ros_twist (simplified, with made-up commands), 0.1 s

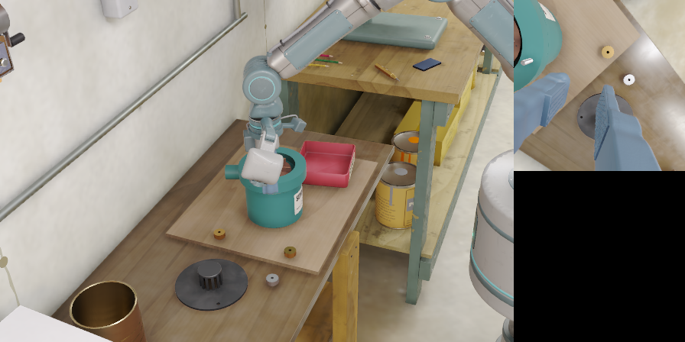R 547 292 201, -1 0 -100, -57 82 1, 33. Base. Camera -58 1294 1017, 45 -70 -55, -86 -50 -6

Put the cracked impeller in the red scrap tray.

twist: {linear: {x: 0.104, y: -0.197, z: 0.008}, angular: {x: -0.03, y: -0.01, z: -0.12}}
gripper: {position: 0.033}
cmd_vel: {linear: {x: 0.000, y: 0.000}, angular: {z: 0.00}}
